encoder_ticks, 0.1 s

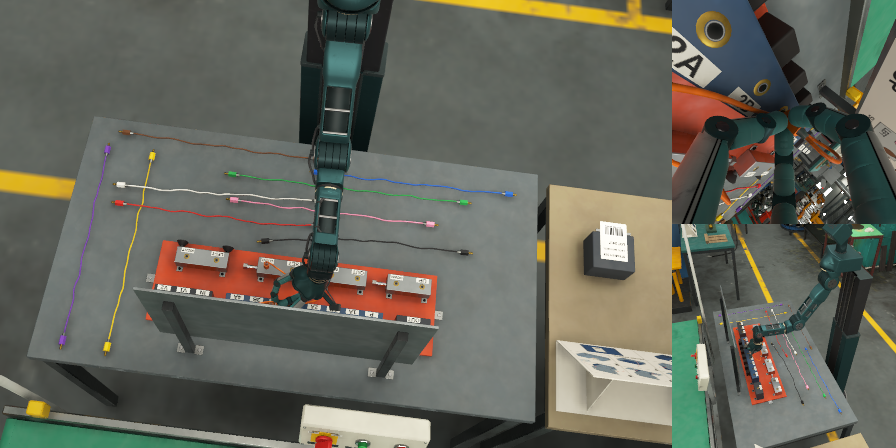R joints -3 27 67 -3 -91 61, 594 -70 94, 38 -59 -71, 36 -62 70, 6, tips 0 -5 149, 12 7 151, -12 7 151. Torso joints 825. Base. Camera 1124 29 1927, -39 1 -92, -13 99 6
2015,2358,2816,2011,1009,2742,6,0,-5,149,12,7,151,-12,7,151,825,0,0,2048

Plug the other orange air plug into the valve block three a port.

2015,2359,2814,2010,1009,2743,26,0,-21,153,19,11,153,-19,11,153,825,0,0,2048
